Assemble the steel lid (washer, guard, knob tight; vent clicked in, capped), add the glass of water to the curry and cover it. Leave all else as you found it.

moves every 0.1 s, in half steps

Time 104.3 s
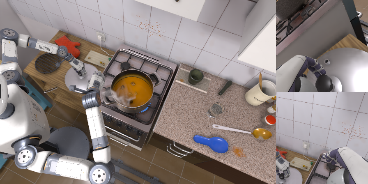C564 R441722374463584541538474589096t515488623i521606624m504606625r487607622l472604602e468713255 L393810444499600500407499536048t515484624i523422625m506422626r490460566l478461559e301722450

L502500501500446500500
L500500500500448500500
L501500498500448500500
L500498500500448500500
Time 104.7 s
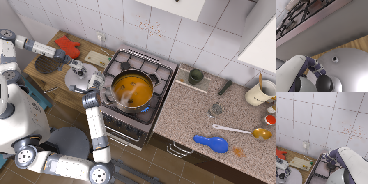C564 R441722374463584541539474589096t515488623i521606624m504606625r487607622l472604602e468713255 L393810444499600500400499500048t515484624i523422625m506422626r490460566l478461559e297722448

L500500500500448500500
L499500502500448500500
L502500501501448498500
L502500501501438498500
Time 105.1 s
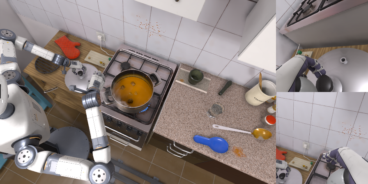C564 R441722374463584541538474589096t515488623i521606624m504606625r487607622l472604602e468713255 L393810444500600500407500464048t515484624i523422625m506422626r490460566l478461559e298722448

L501500502500424500500
L501500502500410500500e558508524
L501500502502398501500
L501498502502388501500
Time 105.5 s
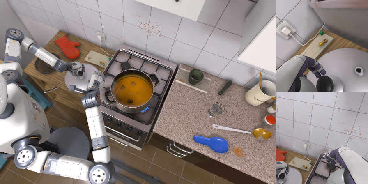C564 R441722374463584541538474589096t515488623i521606624m504606625r487607622l472604602e468712255 L393810445500600500447500415048t515484624i523422625m506422626r490460566l478461559e308723452

L500502500499382502500e617520525
L500502500499380502500
L499500502501380502500
L499500498499386502500t500495500i500505500m500505500
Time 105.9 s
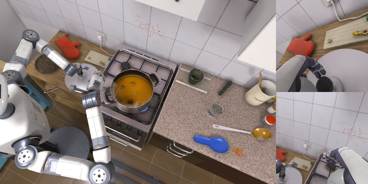C564 R441722374463584540539474589096t515488623i521606624m504606625r487607622l472604602e468713255 L393810445501600500527500404047t514484624i523422625m506422626r490460566l478461559e330728455

L499500498499418502500t501500500e561514498
L499500498499452504500i500505500m500505500
L500500500499480502500t501501500i500505500m500506500
Li500505500m500505500
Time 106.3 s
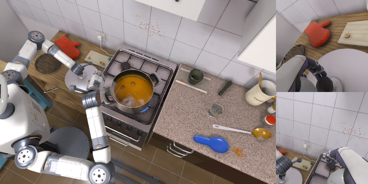C564 R441722374463584540538474589096t515488623i521606624m504606625r487607622l472604602e468712255 L393810445500600500555500417040t515484624i523429626m506429626r490460566l478461559e338730455

Li500505500m500506500
Lt500493499i500503499m500503499
Lt501479496i499508498m500508497r500499498l501500498
L500500500500510500500t503466491i498514496m499513494r500500497
L500500500500550500500t504464489i498516495m499516493r500500497l501500497
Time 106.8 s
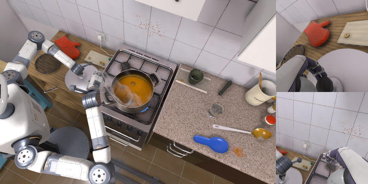C564 R441722374463584541539474589096t515488623i521606624m504606625r487607622l472604602e468713255 L393810445500600500553500415035t515482624i523431625m506432625r490460564l479461558e338730455

L499500502500592500500t504463489i498519495m499518493r500500497
L498500499500614500500t502472493i499515496m500514495r500500497l501500498
L498500499500618500500t501471492r500500497l500500498e400470494
L500502500500618500500t501467490i498517495m500515494r500500497l500500498
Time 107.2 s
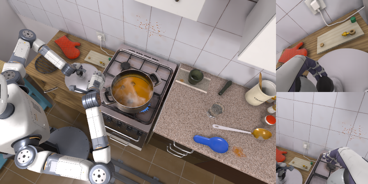C564 R441722374463584541538474589096t515488623i521606624m504606625r487607622l472604602e468713255 L393810445500600500485500401035t516482624i524431625m505432625r490460561l479460555e322726455

L500500500500618500500t501464488i497519494m500517493l500500498
L499500498500612500500r500499497l500499498
L499502498500604500500l500499498
L498502499498588499500
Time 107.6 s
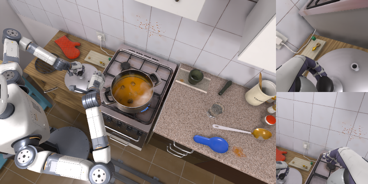C564 R441722374463584541538474589096t515488623i521606624m504606625r487607622l472604602e468713255 L393810444499600500419499441034t516481624i523431625m506432625r490459558l479460552e303722450

L499500502499570498500
L499502502499560498500r500499499l500499499
L499502502498556499500i498518494m500516493
L499502502500554500500t501466489
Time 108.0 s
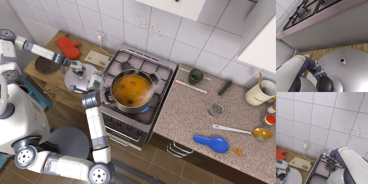C564 R441722374463584541539474589096t515488623i521606624m504606625r487607622l472604602e468713255 L393810444499600500402499482034t516481624i523431625m506432625r490459556l478459551e297721448

L499502502500552500500t501464488i498519494m500517493r499498499
L499502502500552500500
L500502500500552500500
L500502500500552500500
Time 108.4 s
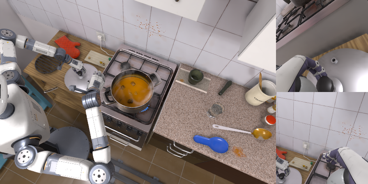C564 R441722373463584541539474589096t515488623i521606624m504606625r487607622l472604602e468713255 L393810444499600500402499518034t516481624i524432625m507432625r490457556l478458551e299722449

L500502500500560500500
L500502500500570500500
L501500498500578500500
L501500498500590500500e564502523
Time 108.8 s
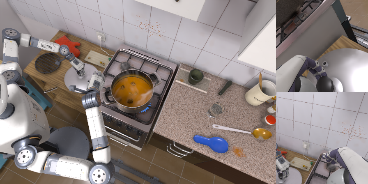C564 R441722374463584541539474589096t515488623i521606624m504606625r487607622l472604602e468713255 L393810444499600500420499560034t516481624i524432625m507432625r490457556l478458551e305723451

L500502500500606500500
L500500500500618500500
L501502498498620499500
L500502500499618502500e601506510
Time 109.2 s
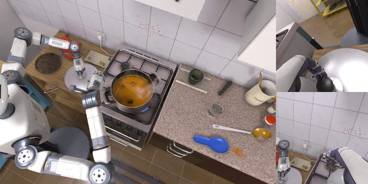C564 R441722374463584540539474589096t515488623i521606624m504606625r487607622l472604602e468713255 L393810444501600500484500599034t515481624i524432625m507432625r490457556l478458551e323724455

L500502500499620502500t501467490i498517495m499515494
L499500502501596502500t500485497i499508498m499507498
L500500500499558502500t500501500i500499500m500499500
L498502501502526501500t500503500i500498500m500498500
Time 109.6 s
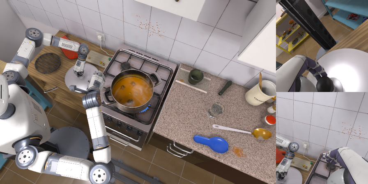C564 R441722374463584540539474589096t515488623i521606624m504606625r487607622l472604602e468713255 L393810444500600499547501588036t515482624i524431626m506431626r490457556l478458551e337725455

Lt500504500i500496500m501496500
Lt500505500i500492500m500491500r500501502l500501501
Lt500503500r500502506l501502505
Lt500499500i500496500r500501504l500501504
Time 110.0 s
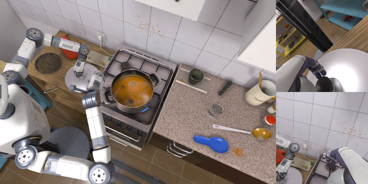C564 R441722374463584541538474589096t515488623i521606624m504606625r487607622l472604602e468713255 L392810444500600500550500586049t515487624i524423626m507423626r490458558l478460553e338725455

L500500500500488500500m500499500r501503504l500501503
L500500500500446500500r500502504l500500502e465494501
L500500500500404500500t499498500
L500500500500384500500r500500502l501500502
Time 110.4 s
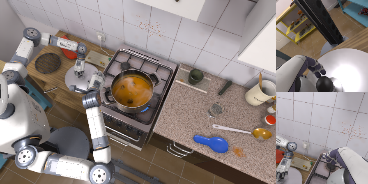C564 R441722374463584541539474589096t515488623i521606624m504606625r487607622l472604602e468712255 L393810444500600500519500598048t515485624i524422626m507422626r490461564l478460556e332724456

L500500500500380500500r500500502
L500498500500380500500r500499502l500500502
L500498500501384498500l500500502
L500498500501394498500
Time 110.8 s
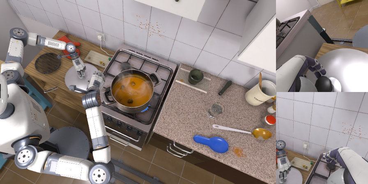C564 R441722374463584541539474589096t515488623i521606624m504606625r487607622l472604602e468713255 L393810444499600500441499580047t515484624i524422626m507422626r490460566l478460559e312723453

L500498500501402498500
L500500500501416498500
L500500500501434498500
L502500501501446498500
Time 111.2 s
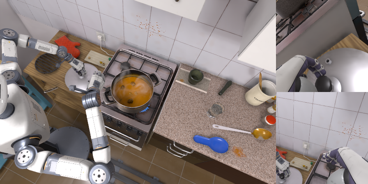C564 R441722374463584541538474589096t515488623i521606624m504606625r487607622l472604602e468713255 L393810444499600500406499533047t515484624i524422626m507422626r490460566l478460559e300722449

L500500500500448500500
L501500498498448499500
L500500500500448500500
L500500500500448500500
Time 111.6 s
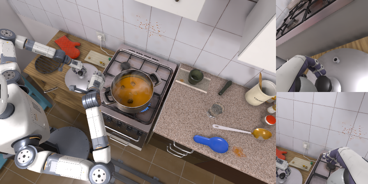C564 R441722374463584541539474589096t515488623i521606624m504606625r487607622l472604602e468713255 L393810444499600500400499498047t515484624i524422626m507422626r490460566l478460559e297721448

L501498502500448500500
L501500502500448500500
L501500502500440500500
L500500500502426501500
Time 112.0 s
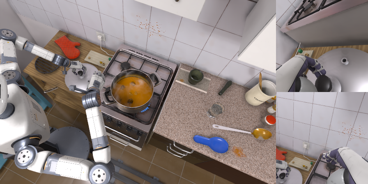C564 R441722374463584541538474589096t515488623i521606624m504606625r487607622l472604602e468712255 L393810444499600499408499461047t515484624i524422626m507422626r490460566l478460559e299722449

L502498501502414499500
L502500501501400498500e574516526
L501500502500390500500
L501500502499382502500
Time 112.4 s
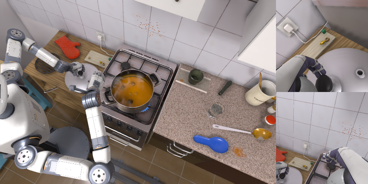C564 R441722374463584540538474589096t515488623i521606624m504606625r487607622l472604602e468713255 L393810445501600500452500412047t515484624i524422626m507422626r490460566l478460559e312725453

L498502499499380502500e618528517
L498500499501380502500
L498500499501382502500t500496500i500504500m500504500e603518503
L499500498499412504500t500495500i500506500m500506500
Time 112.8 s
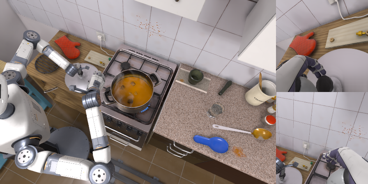C564 R441722374463584540539474589096t515488623i521606624m504606625r487607622l472604602e468713255 L392810445501600500533500406045t515483624i524423626m507423626r490460566l478460559e333730455

L501500498499446502500t500495500m500506500
L501500498498476501500t500499500i500506500m500506500
Lt501501500i500501500m500506500
L500500500499498502500t502490498i499505499m500505498r500500499
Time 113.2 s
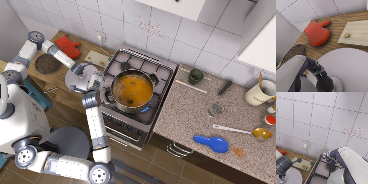C564 R441722374463584540538474589096t515488623i521606624m504606625r487607622l472604602e468713255 L393810445500600500555500417038t514482625i524428626m507429626r490460566l478460559e338731455

Lt503474494i498510497m499509496r500500497l501500498
L500502500500500500500t504463487i498516495m499514493
Lt504464488i498517495m499515494r500500497l501500497
Li498519495m500517494r500500497
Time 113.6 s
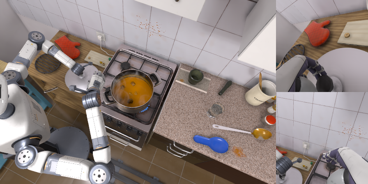C564 R441722374463584541539474589096t515488623i521606624m504606625r487607622l472604602e468713255 L393810445500600500555500417034t514478624i524429625m506430625r490460563l479460557e338731455

Lr500500497l500500498
L500500500500502500500r500500497l500500498
R491512504499498498500 L500500500500538500500
R478526506497498495500 L500500500500582500500r500499497l500499498e451478504
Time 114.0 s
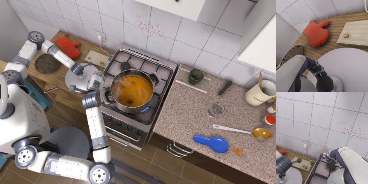C564 R441722374464584540538474589096t515488623i521606624m504606625r487607622l472604602e468713255 L393810445500600500548500412034t514478624i524429625m507430625r490460560l479460555e337731455

R464540511493496494500 L500500500500610500500
R460548512494496492500 L500500500498618499500r500499498l500499498
R455554513492496492500 L500500500500618500500
R455556513492494492500 L500500500500620500500
